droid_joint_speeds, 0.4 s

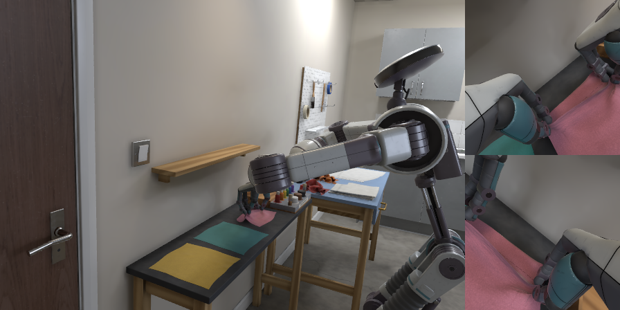R joints 101 47 -109 109 32 -52 79, 711 -139 820, 3 1 -100, 99 17 3, 0, tips 22 36 152, 29 55 152, 7 54 151. L joints 95 41 -96 113 33 -65 76, 689 48 862, 3 -1 -100, -98 18 -3, 0, tips 24 -50 154, 34 -67 155, 5 -58 153. Torso joints 486. Base. Camera 51 1520 1437, 44 -88 -19, -89 -46 6

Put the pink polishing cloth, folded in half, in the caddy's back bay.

[0.02, 0.03, 0.01, 0.06, 0.01, -0.04, 0.00, 1.00, 0.000, 0.004, -0.003, 0.000, 0.000, 0.000, 0.000, 0.000, 0.000, 0.00, 0.00, 0.00, 0.01, 0.00, -0.01, 0.00, 1.00, 0.000, 0.000, 0.000, 0.000, 0.000, 0.000, 0.000, 0.000, 0.000, 0.000, 0.000, 0.000, 0.000]
